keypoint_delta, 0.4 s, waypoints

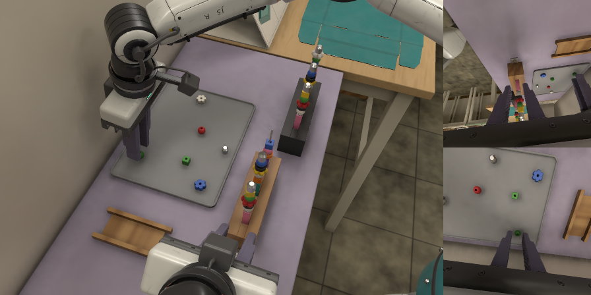R -140 569 437, -12 99 4, -34 0 -94, 24. L 33 494 223, 24 71 66, -94 1 33, 28. Base. Camera 605, 2 79 61, 100 -3 0

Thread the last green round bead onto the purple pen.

R499517500500499499500499499 L500500500 B500500500
